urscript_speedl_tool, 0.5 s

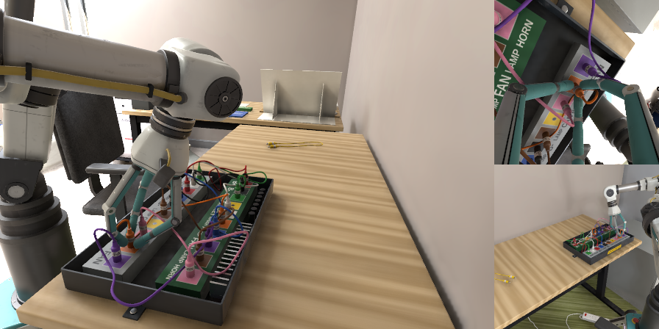R -186 296 411, -38 93 0, -90 -37 22, 12, tips 0 -12 198, 10 6 198, -10 9 199. Base. Camera 346, 1 36 93, 100 -2 0

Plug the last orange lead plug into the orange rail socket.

speedl(in_tool([-0.019, 0.023, -0.068, 0.01, 0.00, -0.07]), a=5)
rq_move(220)
set_thumb([0.000, -0.002, 0.000])
set_index([0.006, 0.004, 0.002])
set_middle([-0.004, -0.001, 0.000])
set_base([0.000, 0.000, 0.000])
